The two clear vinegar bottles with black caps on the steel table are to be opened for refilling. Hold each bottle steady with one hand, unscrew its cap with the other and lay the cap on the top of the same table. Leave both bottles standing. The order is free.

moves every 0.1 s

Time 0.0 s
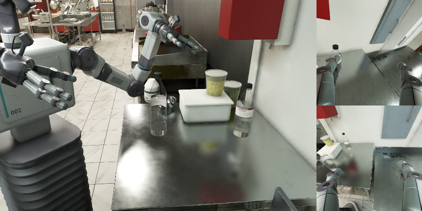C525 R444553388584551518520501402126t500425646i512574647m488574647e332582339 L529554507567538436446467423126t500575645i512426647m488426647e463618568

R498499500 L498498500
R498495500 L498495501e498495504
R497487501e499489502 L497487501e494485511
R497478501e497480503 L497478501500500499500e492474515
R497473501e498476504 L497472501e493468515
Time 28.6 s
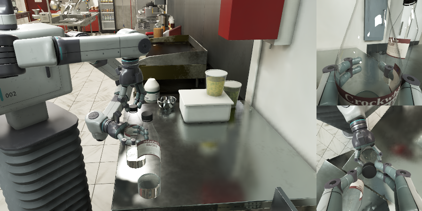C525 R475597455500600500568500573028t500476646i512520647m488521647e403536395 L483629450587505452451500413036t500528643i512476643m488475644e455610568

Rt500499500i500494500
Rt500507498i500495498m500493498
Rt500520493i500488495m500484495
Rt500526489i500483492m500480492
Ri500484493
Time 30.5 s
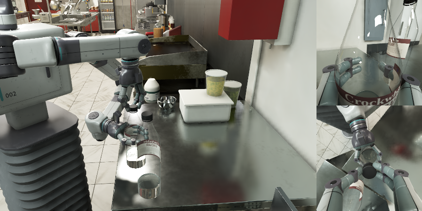C525 R475597455500600500567500575023t500478645i512516646m488520647e402536395 L483629450587505452452500412036t500528643i512476643m488475644e455610568

R498498500500485500500
R498498500500485500500
R498498500500485500500 Li500518496
R498498500500485500500
R498498500500484500500
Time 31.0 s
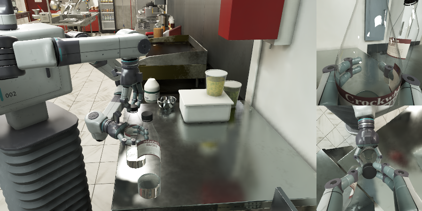C525 R475597455500600501546499589022t500478645i512516646m488519647e402537394 L483629450588505452452500412036t500528643i512476643m488475644e455611567

R499498500500483500500
R499498500500483500500
R498498500499482500500
R498498500499481500500
R499498500500479500500
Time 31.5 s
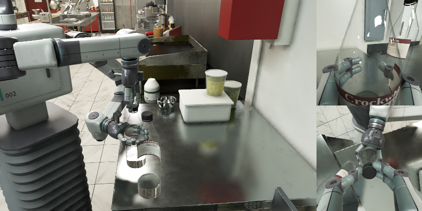C525 R475597455500600500518500598022t500478645i512515646m488520647e403537394 L483629450588505452452500412036t500528643i512476644m488475644e455610568

R499498499500474500500t500529486i500481492m500475490
R499498498500466499500t500530485i500480491m500474489
R499498498500457499500t500532484i500479490m500473488
R499497498500449500500t500527488i500483493m500477491
R499497499499446500500t500526488m500478491
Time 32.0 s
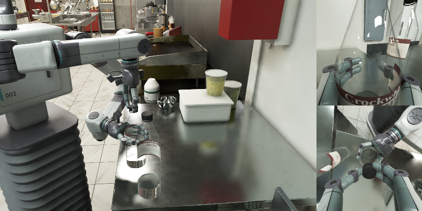C525 R475597455500600501462500593022t500478645i512515646m488520647e403539394 L483629450587505452452500413036t500528643i512476644m488475644e455610568

R499498499499445499500t500529487i500481492m500475490
R499498499499445499500t500532484i500479490m500473488
R499497499500446500500t500530486i500481491m500475489
R500497500500445500500t500527488i500483493m500477491
R500498500500445499500t500524490i500485494m500479492
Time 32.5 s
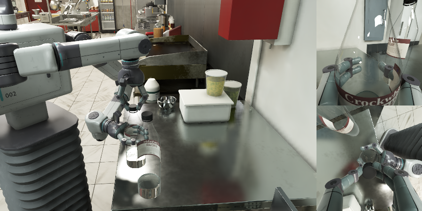C525 R475597454500600501401500511022t500478645i512515646m488520647e403541394 L483629450587505452452500413036t500528643i512476644m488475644e455610568

R500498501500446499500t500527487i500482492m500476490
R499497501500445499500t500530485i500480491m500474489
R499497501500445499500t500527487i500482492m500476490
R499498501500444499500t500530485i500480491m500474489
R499498501500445499500t500532484i500479490m500473488
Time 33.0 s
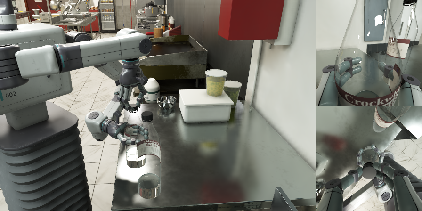C525 R476597454500600501435500424022t500478645i512515646m488520647e403542394 L483629450587505452451500413036t500528642i512476644m488475644e455610568

R499497501500445499500
R499497501500445499500
R498498501500445499500t500527488i500483493m500477490
R498497501500444499500t500523491i500486495m500480493
R498497501500445500500m500480492
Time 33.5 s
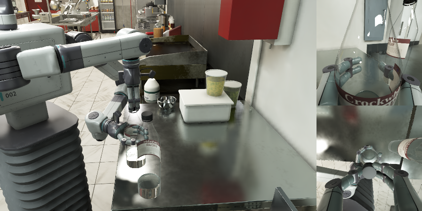C525 R476597455501600500517500402022t500478645i512515646m488520647e404543394 L483629450587505452452500413036t500528642i512476644m488475644e455610568

R498498501500445500500
R497498500501445500500t500523490
R497498500501445500500t500525489i500484493m500478491
R497498500500445500500t500523490i500486494m500480492
R498499500500445500500t500526489i500483493m500477491
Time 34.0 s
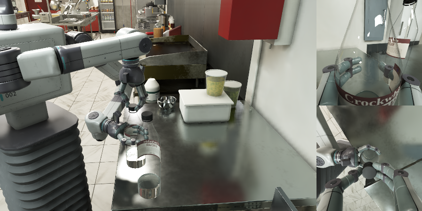C525 R475596455500600501595500469023t500478645i512515646m488520647e404544394 L483629450587505452452500413036t500528642i512476644m488475644e455610568

R498499500500446500500t500529486i500481492m500475489
R498499499500452499500t500532484i500479491m500472488
R497498499500459499500
R498496499500476500500t500531484
R498493499500490500500
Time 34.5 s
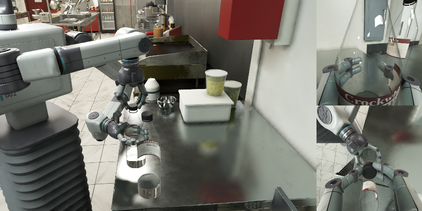C525 R475596455500600501590500543022t500479645i512515646m488520647e404544394 L483629450587505452451500413036t500528642i512476644m488475644e455610568

R499491500t500529486i500480491m500474488
R499490500t500523490i500485494m500478491
R498492500t500522491i500486494
hold
hold
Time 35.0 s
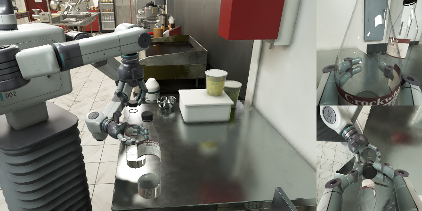C525 R475593455500600501590499544023t500479645i512516646m488521647e403543394 L483629450587505452451500413036t500528642i512476644m488475644e455610568

hold
R499492500
R499484500
R498476500
R498472500 L499500500
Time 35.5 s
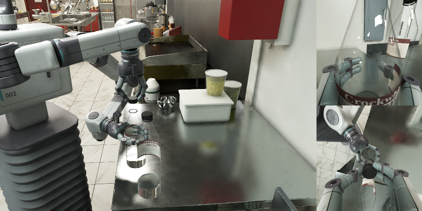C525 R475587455500600501590499544023t500478645i512516646m488520647e403540395 L483629450587505452451500413036t500528642i512476644m488475644e455610568

R498474500 L499494501
R498479500500502500500 L502487502
R498487500500512500500 L509480505
R498495500499525500500 L519479510
R498498500499540500500 L530485516500498500500
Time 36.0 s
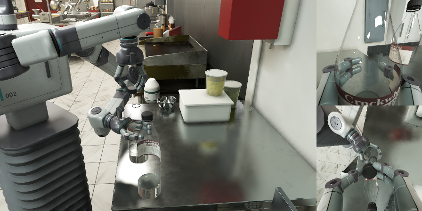C525 R475579455500600500596500528023t500478645i512516646m488520647e403536396 L487624452587505451451500413036t500528642i512476644m488475644e458605570

R498499500500549500500t500524490i500484494m500477491 L539492521500495500500
R498499500501545500500t500527488i500482492m500475489 L543497523500492500500
R498500499500536500500t500529486i500479491m500472488 L545497524500490500500
R498507500500522500500t500531485m500471487 L545497523501488500500
R497517502500512500500t500528487i500480492m500473488 L544497523501487501500
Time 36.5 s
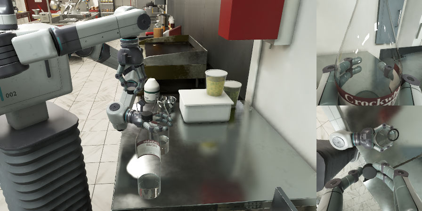C525 R475580455500600500592500462022t500479645i512516646m488520647e403536396 L510622464593505464464500407036t500528642i512476644m488475644e463595575

R497529504500510500500t500523491i500485494m500477491 L544498523500487501500
R497536505500513500500t500522491i500486494m500478491 L544498523500486500500e507496496
R498541506500517500500 L545498523500485500500
R498542505500519500500 L545497522500484500500
R497542504500519499500 L545497523500484501500
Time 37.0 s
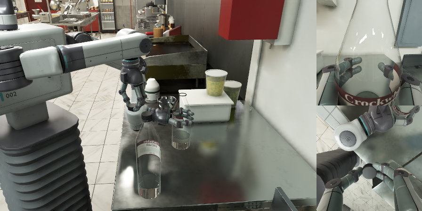C525 R475600458500600500580500439023t500478645i512516646m488520647e404544396 L534622477599505489489500401036t500528642i512476644m488475644e465594573

R497539504500519499500 L544497522501484501500
R497539504501519500500 L545496523500484500500
R498538503501519500500 L545498523500484500500
R498539502500519500500 L545498523500484500500
R498540503500520500500 L546497522500485500500
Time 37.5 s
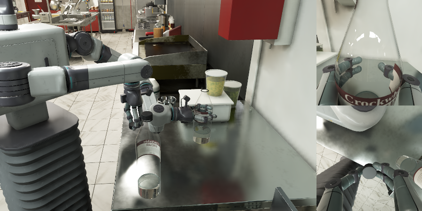C525 R474621460500600501555501416023t500478645i512516646m488520647e405554396 L558622489598505517517500401036t500528642i512476644m488475644e468599566

R498542502500520499500 L545497522500486500500
R498543501500519499500 L544497523500486501500
R497546501500517500500 L545497523500487500500
R498545501500515500500 L545497523500488500500
R498539501500509499500 L544497523500490500500
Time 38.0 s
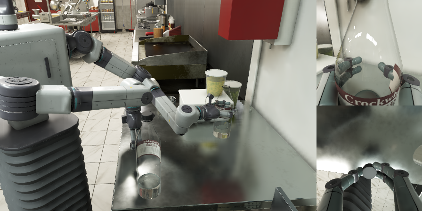C525 R474642461499600501528501404023t500478645i512516646m488520647e405565399 L580622500592505538538500408036t500528642i512476644m488475644e472603553

R498532500500504499500 L545497523500491500500
R498523500t500524490i500485494m500477490 L541498522500494500500
R499517500t500522491i500486495m500478491 L536499519
R498513500 L527502515
R498511500 L520505511
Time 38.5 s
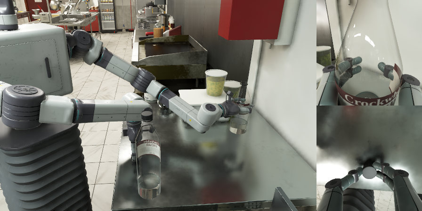C525 R475656461500600500522500402023t500478645i512516646m488520647e405572402 L602623512587505549549500413036t500528642i512476644m488475644e478601540

R498506500 L511508506
L505508504
Rt500525489i500483493m500476490 L501509501
Rt500528487i500481492m500473489 L500507500
Rt500531485i500478491m500471487 L499503500
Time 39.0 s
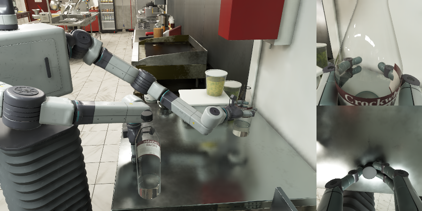C525 R474659461500600500522500402022t500478645i512516646m488520646e405573403 L607629514587505548548500412036t500528642i512476644m488475644e479602536

hold
Ri500479491
hold
Rt500524490i500484493m500478491 L498498500t500481495i500514497m500514497
R498499500t500508497i500494498m500492498 Lt500494499i500505500m500505500
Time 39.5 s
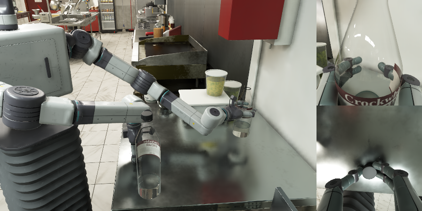C525 R474659461500600500522500402022t500478645i512515646m488520646e405573403 L607629515587505548548500412036t500529643i512476644m488475644e479602536

Rt500499500i500501500m500501500 L498497499t500501500i500499500m500499500
R498498500t500499500i500501500m500501500 Li500499500
Rt500499500i500502500m500502500 Lt500500499i500499500m500499500
Rt500499500i500502500m500503500 L498497500t500501500i500499500m500499500
R498496499t500495500i500507500m500506500 Lt500505501i500493501m500493501
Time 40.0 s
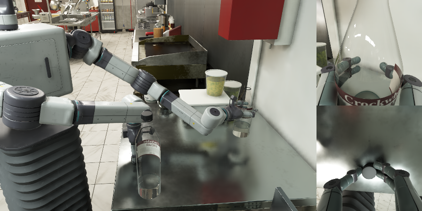C525 R474658461500600500522500402028t500475645i512518646m488523647e405573403 L607629514587505548548500412043t500533643i512473644m488472644e479602536

R498491499t500488500i500517500m500512500 Lt500513502i500484501m500484501
R498484500t500490500i500514500m500510500 Lt500521502i500475501m500477501
R498477500t500495500m500506500 Lt500522501i500478501m500479501
R499472500 Lt500518501i500481501m500481501
R499465500500502500500t500501500 Lt500517500i500484500m500483500
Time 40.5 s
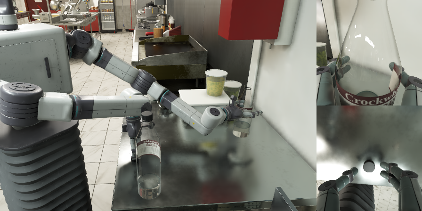C525 R474650461500600501522500402051t500465645i512533647m488533647e405568400 L607629514587505548548500412095t500558645i512445646m488446646e479602536

R498460500500506500500 L498497500t500513501i500485500m500484500
R498461500500512500500 Lt500508500
R498466500500516500500 Lt500505500
R498469500500518501500
R498471500500519501500 L497498500t500501500
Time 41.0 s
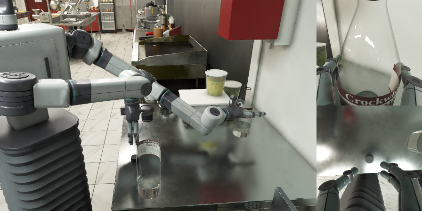C525 R474632461500600501501501400050t500466645i512533647m488533647e405560397 L607629514587505548548500412124t500572646i512430646m488430646e479602536

R498474499500520500500 L491497496t500499500
R499476499500520500500 L483495492
R498476500500520500500 L474493487
R498477500500519500500 L468492484
R498477500500519500500 L460490478
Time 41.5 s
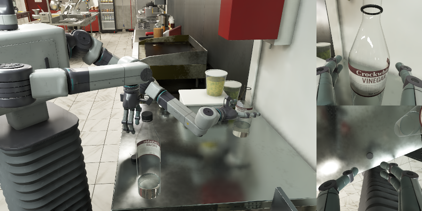C525 R474621461500600501469501405050t500466645i512533647m488533647e405553396 L600627510588505548548500412123t500571646i512430646m488430646e476603542

R498479499500519500500 L454488474500500500500
R499478500500519500500 L450487471500505501500
R498478499500519500500 L451487471500510502500
R498478499500519500500 L453488473501514502500
R499479499500519500500 L454488473501517503500
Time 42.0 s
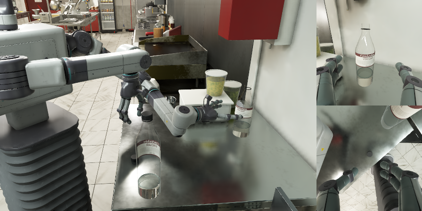C525 R474610460501600501436501423050t500466645i512533647m488533647e405548396 L574622495593508536536501407123t500571646i512430646m488430646e471604554

R499479498500519500500 L457489474500519503500
R499478497500519500500 L460489474500520503500
R500477495500519500500 L463490475501520503500
R501477494500519500500 L465490476501520503500
R501477492500520500500 L466491476500520503500
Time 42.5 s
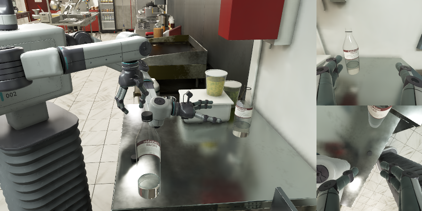C525 R475599459501600500414501449050t500466645i512533647m488533647e404543396 L555617481599513503502503400123t500571646i512430646m488430646e469595569

R501478490500519500500 L468491477500520503500
R502476487500519500500 L468491478501520502500
R503475485500519500500 L468490479501520502500
R504473479500517500500 L467491480500520502500
R506472473500514500500 L468491481500520502500
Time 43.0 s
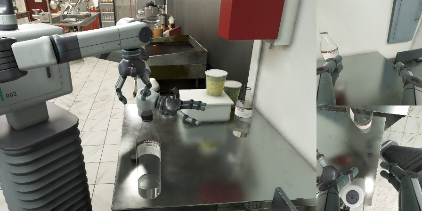C525 R477587451500600500402500480050t500466645i512533647m488533647e402537394 L539614469593517469468503405123t500571646i512430646m488430646e469581578

R510471464500509500500 L468492481500521501500
R512471458 L468492481500521501500
R513473454 L467492483500520501500
R513476453 L466492483500520501500
R512479455 L464492484499520501500
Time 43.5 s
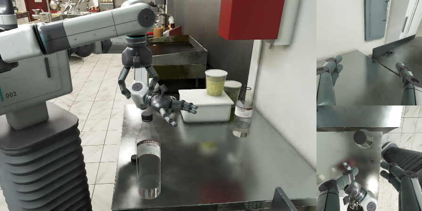C525 R484573430500600501401500488050t500466645i512533647m488533647e399532390 L522610459576519438436503423123t500571646i512430646m488430646e470564583

R511480459 L462492484499520501500
R507484469 L461492485500520501500
R505489477 L459492485500521500500
R502494488 L456492484499521500500
L453492484498520500500
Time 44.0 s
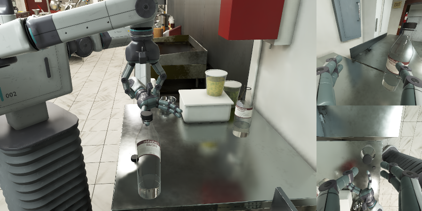C525 R488567415500600501401500488050t500466645i512533647m488533647e399529391 L503608452552519417415501447124t500571646i512430646m488430646e470553584

L454492484498518500500
L455492484499516500500
L464493487500510500500
L473494490500505500500
L485496495
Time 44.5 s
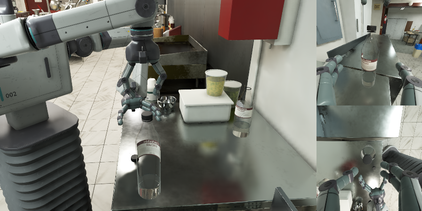C525 R488567415500600500401500488050t500466645i512533647m488533647e399529391 L481605444529518406405500470123t500571646i512430646m488430646e470555584

L493497498
hold
hold
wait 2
L499499499
hold
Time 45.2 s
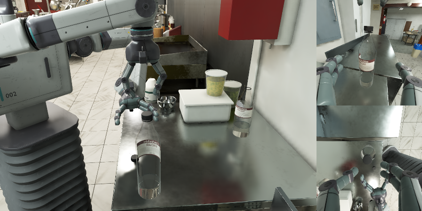C525 R488567415500600500401500488050t500466645i512533647m488533647e399529391 L480604443529518406404500471123t500571646i512430646m488430646e470556584

hold
hold
R498498500500511500500 L501502493499500499500t500495500i500506500m500505500
R498498500500523500500 L504506484498500499500
R498499500500535500500 L508511475496500499500i500506500m500505500
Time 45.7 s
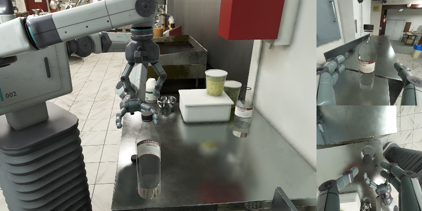C525 R488567415500600500400500503050t500466645i512533647m488533647e399529392 L481606440529516406404500471115t500567646i512435646m488434647e470563583

R498499500500544500500 L511514467495500499500t500497500i500505500m500505500
R498499499500549500500 L513516459494500498500i500506500m500505500
R498498499500549500500 L513515455494500498500t500498500i500506500m500505500
R497498499500550500500 L512514455495500498500t500497500i500506500m500505500
R497498500500550500500 L511510460497500499500t500497500i500506500m500505500
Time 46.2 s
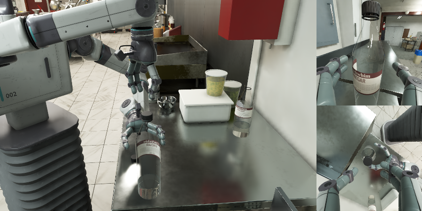C525 R488567415500600500442500581050t500466645i512533647m488533647e399529392 L489614418529505405404500471102t500562646i512444646m488442647e467597569

R497499500500550500500 L509506467t500496499i500506500m500505500
R498499501500549500500 L506503475t500496499i500506500m500505500
R498499501501550500500 L504501481500500500500t500496500i500506500m500505500
R498498501501550500500 L503500485t500496500i500506500m500505500
R498499499500549500500 L502500491t500496500i500506500m500505500
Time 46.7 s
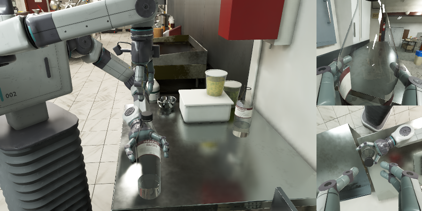C525 R488567415500600501526499597050t500466645i512533647m488533647e399528392 L492616406529505404404500471088t500556645i512453646m488449646e468606556

R498499499500547500500 Lt500495500i500506500m500505500
R498499500500541500500 Lt500495500i500505500m500505500
R497499500500531500500 Lt500495500i500505500m500505500
R498503500500520500500 Lt500495500i500505500m500505500
R499508500500512500500 Lt500495500i500505500m500505500
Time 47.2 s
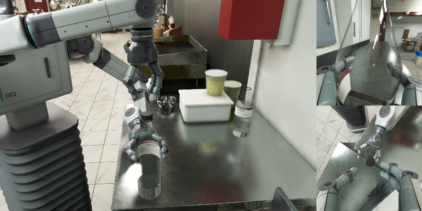C525 R489568415500600500574500567050t500466645i512533647m488533647e399528392 L492616406529505404404500471074t500549645i512460646m488456646e468606555

R500513500500510500500 Lt500495500i500505500m500505500
R500516500500512500500 Lt500496500i500505500m500505500
R500518500500515500500 Lt500496500i500505500m500505500
R499519500500516500500 Lt500495500i500505500m500505500
R499518499500514500500 Lt500495500i500499500m500505500
